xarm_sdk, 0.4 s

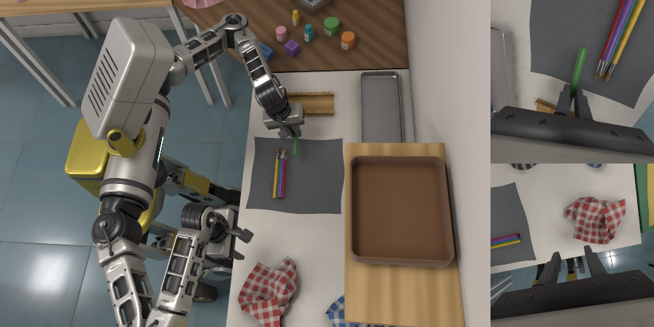R 316 -201 161, 26 0 -97, 0 -100 0, 45. L 429 184 70, 27 1 -96, -96 0 -27, 10. Base. Camera 549 -502 1222, -20 44 -88, 98 10 -17
right.set_servo_cartesian([316.3, -201.0, 161.4, -179.8, -14.9, -0.2])
right.set_gripper_position(348)
left.set_servo_cartesian([429.4, 184.1, 69.8, -164.3, 0.3, -90.0])
left.set_gripper_position(76)
base.move(0.0, 0.0, 0.0)

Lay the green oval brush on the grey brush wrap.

right.set_servo_cartesian([316.4, -201.0, 161.5, -179.7, -14.9, -0.2])
left.set_servo_cartesian([391.5, 118.5, 66.5, -157.9, 0.0, -89.9])
left.set_gripper_position(60)
